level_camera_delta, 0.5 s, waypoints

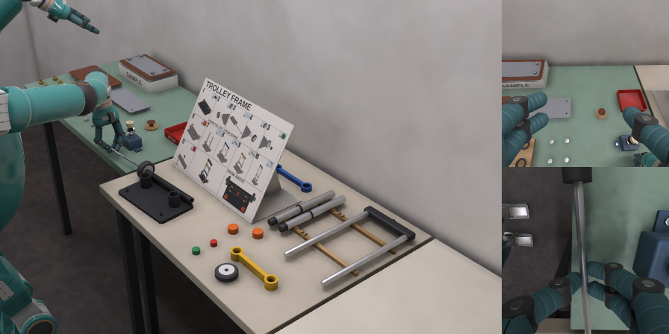R -461 1028 1829, 9 99 -7, 72 -2 69, 2, tips 0 -11 145, 12 8 146, -12 9 147. L -530 680 2017, 65 63 42, 54 0 -84, 76, tips 0 47 146, 12 -46 147, -12 -46 147. Base. Camera 1823, 0 52 86, 100 1 0

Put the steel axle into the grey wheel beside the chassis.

R503499488500500500498t500515493i500487494m500487495 L500500500500500500501t500500500i500500500m500500500
